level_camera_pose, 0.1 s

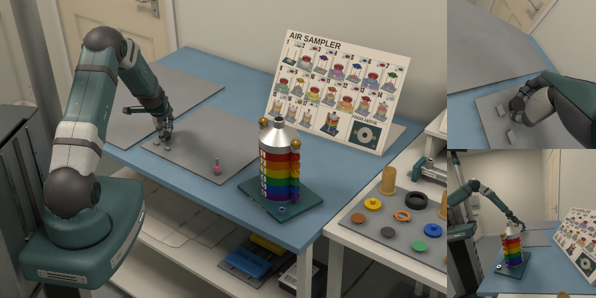R -245 1051 1651, 0 100 0, 21 0 98, 29, tips 15 25 124, 23 69 125, 6 68 125. Base. Camera 1085, -3 56 83, 100 6 0
R439763663500600500521500598029t500500500i500500500m500500500 B500500500

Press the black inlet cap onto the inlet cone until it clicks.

R439752662500600500521500598014t503525492i499486496m500488496
